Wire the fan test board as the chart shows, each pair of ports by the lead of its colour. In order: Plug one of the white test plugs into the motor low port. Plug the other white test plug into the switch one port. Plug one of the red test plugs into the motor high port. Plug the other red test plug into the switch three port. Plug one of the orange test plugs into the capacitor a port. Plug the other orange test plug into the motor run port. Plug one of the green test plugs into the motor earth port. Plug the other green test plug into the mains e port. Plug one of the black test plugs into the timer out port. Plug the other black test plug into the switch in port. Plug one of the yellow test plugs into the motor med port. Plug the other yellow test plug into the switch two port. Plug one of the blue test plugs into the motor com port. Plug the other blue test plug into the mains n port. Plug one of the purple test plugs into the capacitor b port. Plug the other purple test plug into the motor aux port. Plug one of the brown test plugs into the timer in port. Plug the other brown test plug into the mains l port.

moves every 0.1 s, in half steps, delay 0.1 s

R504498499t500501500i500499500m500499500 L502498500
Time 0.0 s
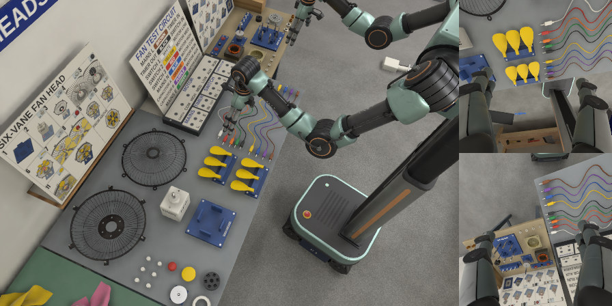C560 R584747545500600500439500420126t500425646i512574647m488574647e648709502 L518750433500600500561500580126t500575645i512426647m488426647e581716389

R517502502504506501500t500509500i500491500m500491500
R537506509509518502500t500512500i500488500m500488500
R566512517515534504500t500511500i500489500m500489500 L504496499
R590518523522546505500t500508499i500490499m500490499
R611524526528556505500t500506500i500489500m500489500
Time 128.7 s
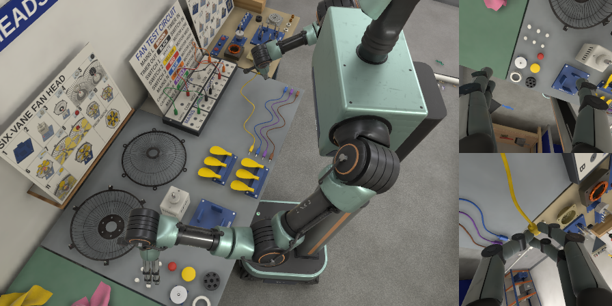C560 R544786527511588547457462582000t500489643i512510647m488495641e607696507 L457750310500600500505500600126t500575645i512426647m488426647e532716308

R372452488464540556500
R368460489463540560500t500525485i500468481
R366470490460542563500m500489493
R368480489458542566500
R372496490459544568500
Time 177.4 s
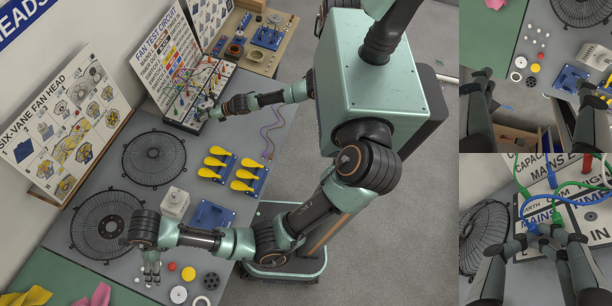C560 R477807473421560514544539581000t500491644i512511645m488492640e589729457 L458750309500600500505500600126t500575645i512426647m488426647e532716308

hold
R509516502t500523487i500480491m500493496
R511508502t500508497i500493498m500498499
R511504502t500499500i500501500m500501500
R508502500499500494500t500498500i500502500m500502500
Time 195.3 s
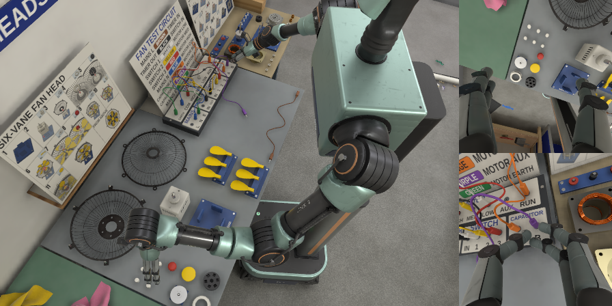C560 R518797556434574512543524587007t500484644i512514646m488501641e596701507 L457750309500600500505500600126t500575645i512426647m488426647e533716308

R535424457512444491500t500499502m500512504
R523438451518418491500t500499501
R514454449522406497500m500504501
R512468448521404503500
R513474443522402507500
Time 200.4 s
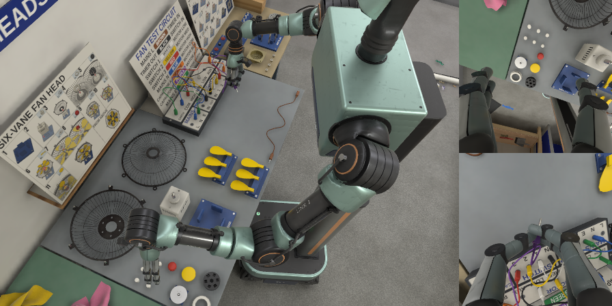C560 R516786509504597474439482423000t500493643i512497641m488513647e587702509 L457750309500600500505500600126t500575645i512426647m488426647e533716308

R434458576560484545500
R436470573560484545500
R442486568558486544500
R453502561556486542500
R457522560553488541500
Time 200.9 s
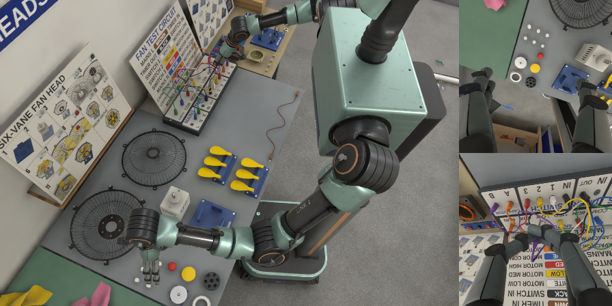C560 R498776530466591524454506412000t500493643i512496641m488513647e593694514 L457750309500600500505500600126t500575645i512426647m488426647e533716308

R454550565547490534500
R455578558537492526500
R465596542
R479594524
R489574515502500500500t500524485m500468482
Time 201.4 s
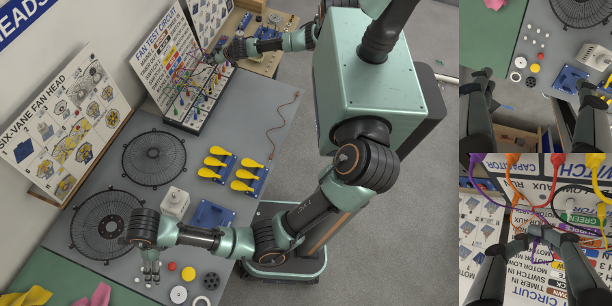C560 R486789546442566548458526413000t500493643i512496641m488513647e587714496 L457750309500600500505500600126t500575645i512426647m488426647e533716308

R498548507t500527482m500471485
R502522501t500526483i500489494m500472486
Rt500523486i500491495m500474488
Rt500518490i500495497m500478490
Rt500512494i500499500m500483493
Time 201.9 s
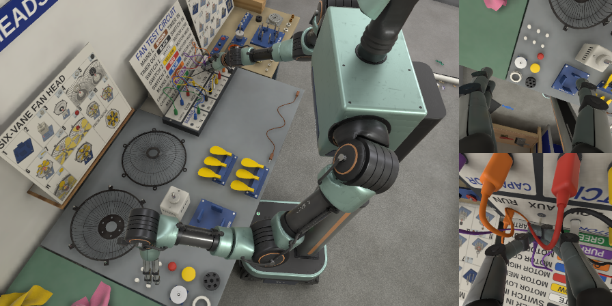C560 R484800548442566548458526413000t500494643i512497641m488514647e578718491 L457750309500600500505500600126t500575645i512426647m488426647e533716308

Rt500511495i500500501m500484493
Ri500499500
hold
hold
R502500500499500502500
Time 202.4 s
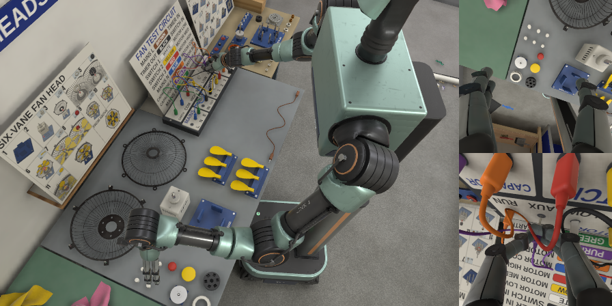C560 R484800548442566548458526413000t500493644i512499643m488514648e578718491 L457750309500600500505500600126t500575645i512426647m488426647e533716308

R502504500497500505500
R500506500497500505500
R500508500
R502508500
R504510499
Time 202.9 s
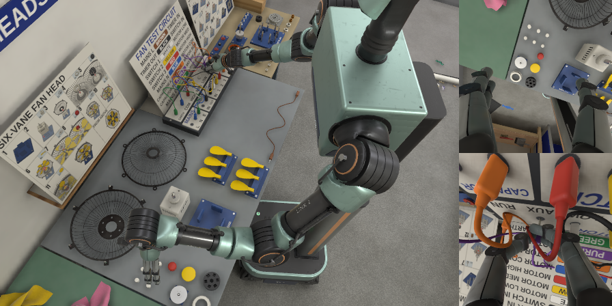C560 R484802548441565547457524413000t500493644i512499643m488514648e577718490 L457750309500600500505500600126t500575645i512426647m488426647e533716308

R504512499
R504514499t500514493i500496498m500482493
R504512499t500517491i500494497m500480492
Rt500520489i500492496m500477490
Rt500523486i500490494m500475488
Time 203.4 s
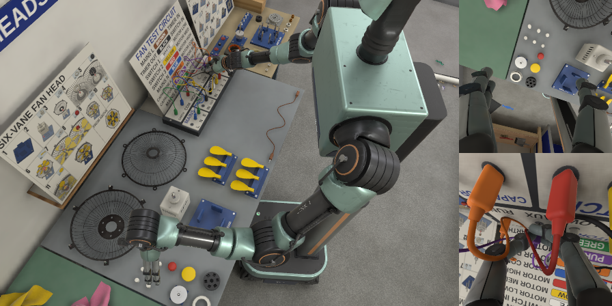C560 R484805548440565547457524413000t500493644i512498642m488514647e574719489 L457750309500600500505500600126t500575645i512426647m488426647e533716308

Rt500525484i500488493m500472486
Rt500527481i500486491m500470484
R504508501t500527482
R506512501i500487492
R506514501
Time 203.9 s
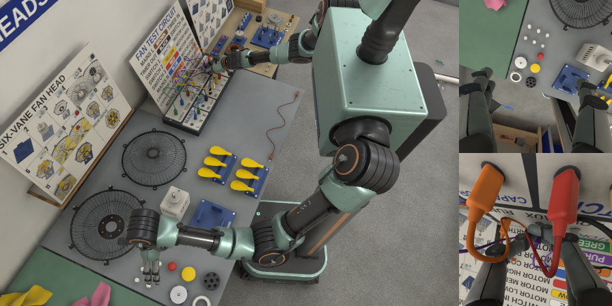C560 R484805548440565547457524413000t500494643i512496641m488514647e574719489 L457750309500600500505500600126t500575645i512426647m488426647e533716308

R506516501
R508520500
R508522500
R508524500
R508526500
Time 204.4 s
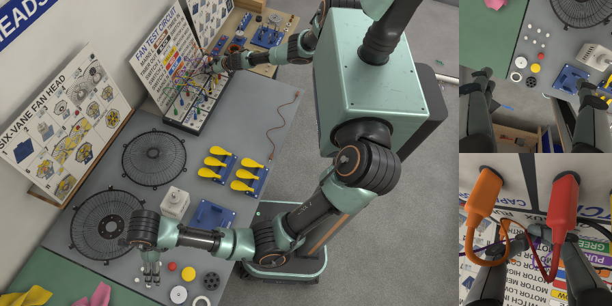C560 R484805548439564547457524413000t500494643i512496641m488514647e573719488 L457750309500600500505500600126t500575645i512426647m488426647e533716308

hold
hold
R509524504494502491500
R507522504491502488500
R509524504491502496500
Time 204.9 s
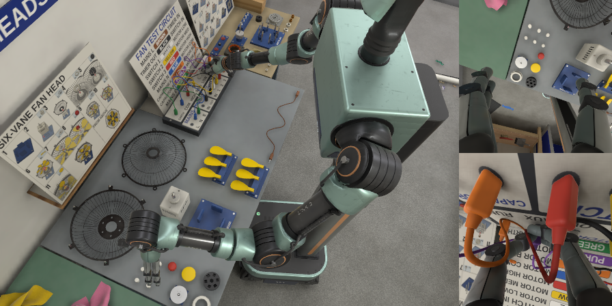C560 R484806548441566546457523413000t500494643i512496641m488514647e572719488 L457750309500600500505500600126t500575645i512426647m488426647e532716308

R509520502493502506500
R512518499498502507500
R512520499502500501500
R510520498509500496500
R509518496515502492500
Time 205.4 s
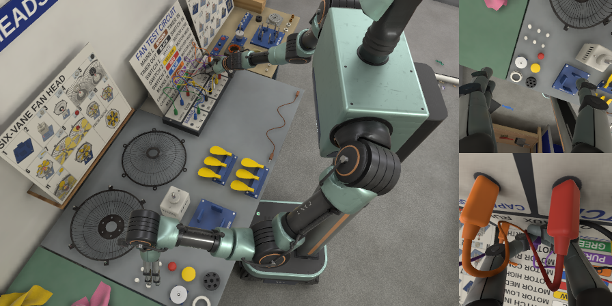C560 R484807549438564546457521412000t500494643i512496641m488514647e571719489 L457750309500600500505500600126t500575645i512426647m488426647e533716308

R508516500510504489500
R509514502501502487500
R508516500493500487500
R508516500493500496500
R510518500495500503500
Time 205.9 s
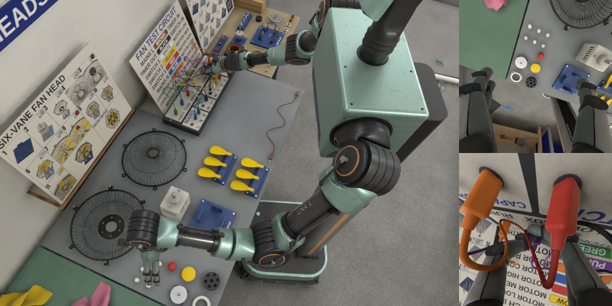C560 R484806548442566548458526413000t500494643i512496641m488514647e571719488 L457750309500600500505500600126t500575645i512426647m488426647e533716308

R510518500497500503500
hold
hold
R510510500t500525484i500489493m500471486
R510504500t500515491i500498498m500480491
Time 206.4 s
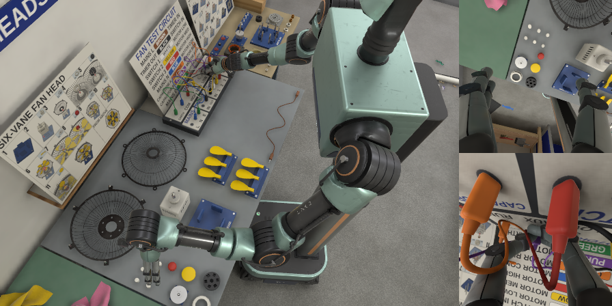C560 R484807548440564547457524413000t500494643i512496641m488514647e571719488 L457750309500600500505500600126t500575645i512426647m488426647e533716308

R510500500t500499500i500512504m500494497
R512496497t500491502i500517505m500499499
R520484491t500486503i500519505m500504499
R531470484t500486502i500515503m500504499
R546448476t500492501i500511502
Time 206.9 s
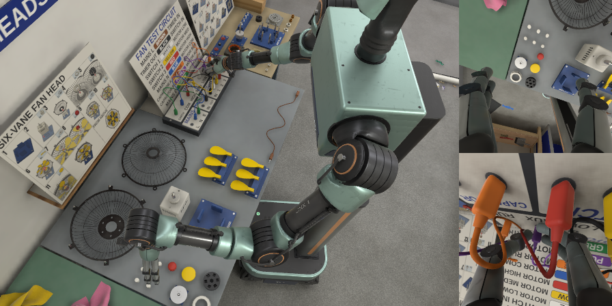C560 R486805547441566547457524413013t500484645i512512646m488517647e576719489 L457750309500600500505500600126t500575645i512426647m488426647e533716308

R556430470500502502500i500504501m500501500
R575424463499514506500i500501500
R591424461497528511500
R608434461494548518500t500501500
R615446464494564524500t500502500
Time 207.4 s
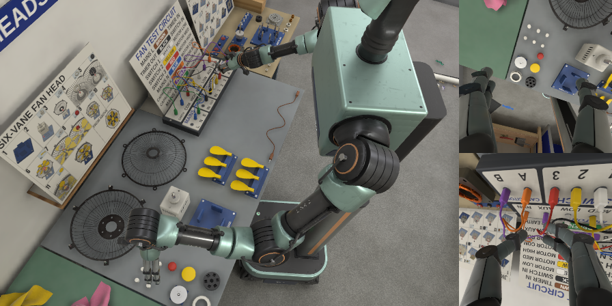C560 R505787539445564554444520419024t500479645i512522648m488519647e602709497 L457750310500600500505500600126t500575645i512426647m488426647e533716308

R623458464494568526500i500497499
R628470467494568524500i500499500
R631484470495566522500
R631492472495564522500
R629500473495560522500
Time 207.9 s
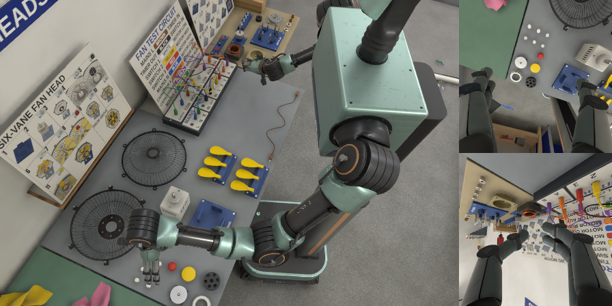C560 R537779530471558576407501464020t500481645i512518647m488518647e619702494 L457750309500600500505500600126t500575645i512426647m488426647e533716308

R629506473495558520500
R627512473495558520500
R630520475495560520500
R628528475493564522500
R622536478493564522500
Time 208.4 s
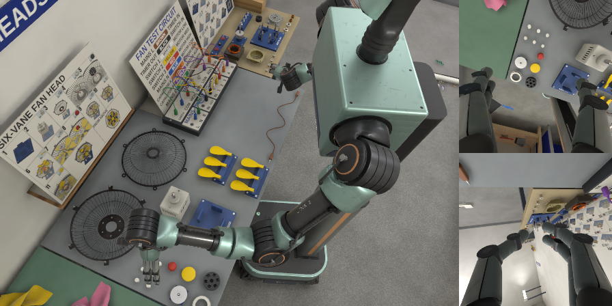C560 R571782524502560580403482515020t500481645i512518647m488518647e632699485 L457750309500600500505500600126t500575645i512426647m488426647e532716308

R613548481493562522500
R595556483494554518500
R563558487497536513500
R533552492498520507500
R512530497
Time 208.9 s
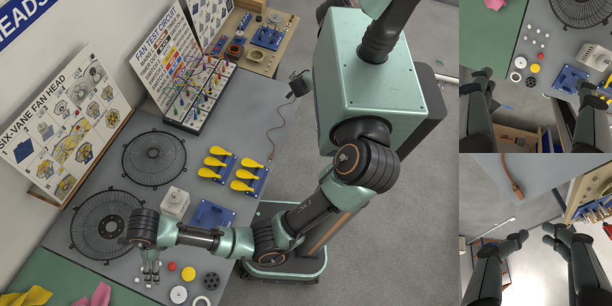C560 R594796519526565572423469556020t500481645i512518647m488518647e635700479 L457750309500600500505500600126t500575645i512426647m488426647e532716308

R504510499
hold
hold
R503516503
R503534503
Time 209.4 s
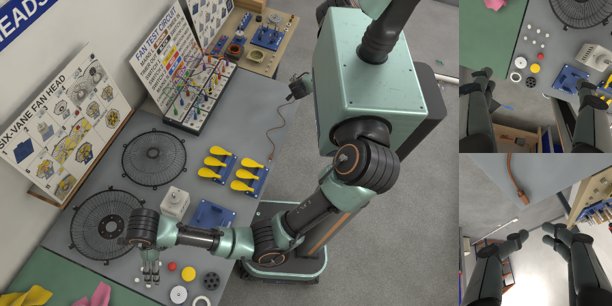C560 R595798519526566571424469557020t500481645i512518647m488518647e634702477 L457750309500600500505500600126t500575645i512426647m488426647e532716308

R501548504
R501552504
R500548502
R502542500t500504500i500496500m500496500
R502532500t500505500i500495500m500495500
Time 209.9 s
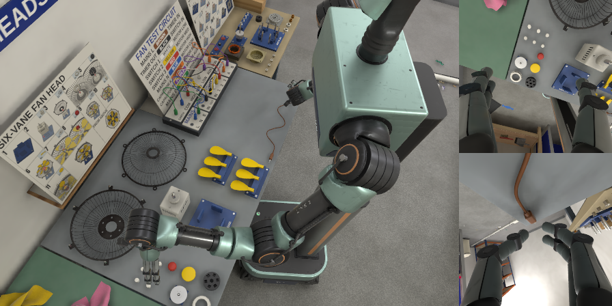C560 R595811520527565571424469557020t500481645i512518647m488518647e628709472 L457750309500600500505500600126t500575645i512426647m488426647e532716308

R502522500t500505500i500495500m500495500
R502512500t500505500i500495500m500495500
Rt500505500i500495500m500495500
Rt500505500i500495500m500495500
Rt500499500i500499500m500495500
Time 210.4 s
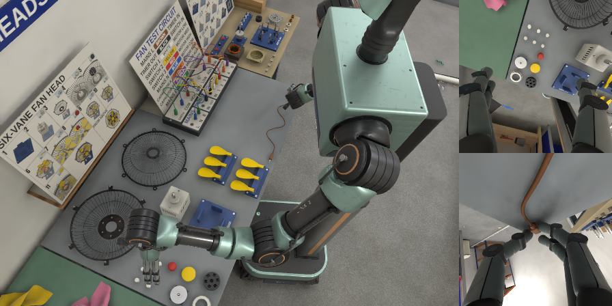C560 R595815520527565571424469557007t500488646i512512647m488511647e625712470 L457750309500600500505500600126t500575645i512426647m488426647e532716308

R502498501500502500500m500495500
Rt500502499i500497499m500499500
Rt500516494i500488495m500492496
Rt500528486i500478490m500483491
R500496500t500533478i500471484m500478486
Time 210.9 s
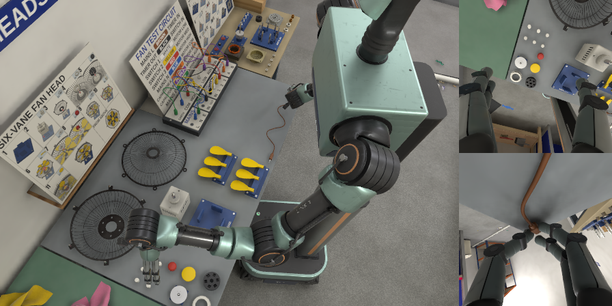C560 R595815520527565571425469558000t500491645i512512648m488503645e625712470 L457750309500600500505500600126t500575645i512426647m488426647e532716308

R500482498t500529481i500469483m500483490
R495464497i500467482
R480442493499502504500t500526483i500466481
R458426488497508511500
R432420482490520527500
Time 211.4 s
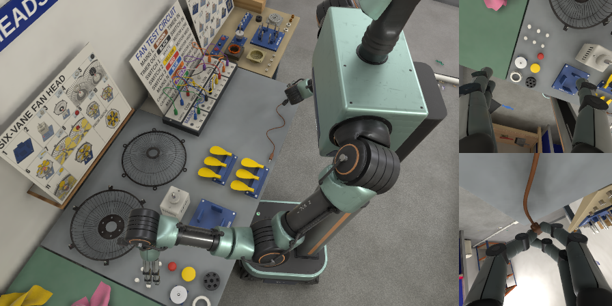C560 R592806519527567570426468559000t500494643i512514648m488497642e628709473 L457750309500600500505500600126t500575645i512426647m488426647e532716308

R410422477485532541500
R394430470482540552500
R387440468479544557500
R387450466479546557500
R384456464479544557500
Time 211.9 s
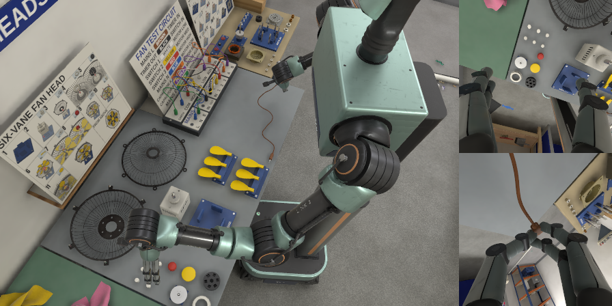C560 R566789511514584552465455582000t500494643i512514648m488497642e626699491 L457750309500600500505500600126t500575645i512426647m488426647e532716308

R382462465481544556500
R378468464479544557500
R379476461479544557500
R377480462479544559500t500525484i500465480
R379488461478546563500
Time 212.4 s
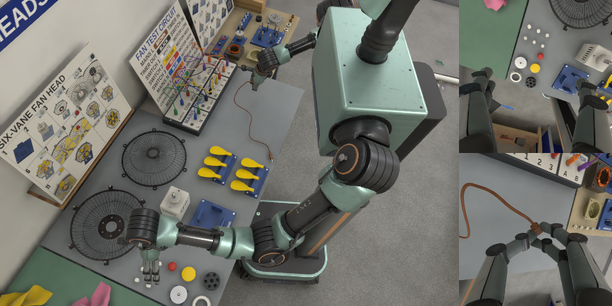C560 R534781502487592536521467592000t500494643i512514648m488497642e615698501 L457750309500600500505500600126t500575645i512426647m488426647e533716308

R379498461477548565500
R384508462475552568500
R388518463477552567500
R393536466482540554500
R395554468487528538500
